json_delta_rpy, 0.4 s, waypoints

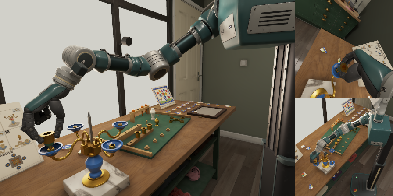R 587 206 232, 0 -2 -100, 74 67 -2, 21, tips 15 29 124, 24 64 126, 6 65 125, -10 42 56, -22 42 51. Base. Camera 248 553 399, 19 -96 -19, -98 -18 -4

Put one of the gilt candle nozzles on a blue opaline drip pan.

{"arm": {"position": {"x": -0.4, "y": -0.1, "z": -11.9}, "rotation": {"roll": 0.1, "pitch": 0.0, "yaw": 0.0}, "grip": 0.06, "thumb": {"thumb_x": 1.3, "thumb_y": 13.6, "thumb_z": -3.8}, "index": {"index_x": -1.9, "index_y": -8.1, "index_z": -2.9}, "middle": {"middle_x": 0.0, "middle_y": -5.5, "middle_z": -2.5}, "ring": {"ring_x": 0.4, "ring_y": -1.2, "ring_z": 1.1}, "little": {"little_x": 0.4, "little_y": 0.0, "little_z": -0.2}}, "base": {"forward": 0.1, "left": 0.0, "turn_left": 0.0}}
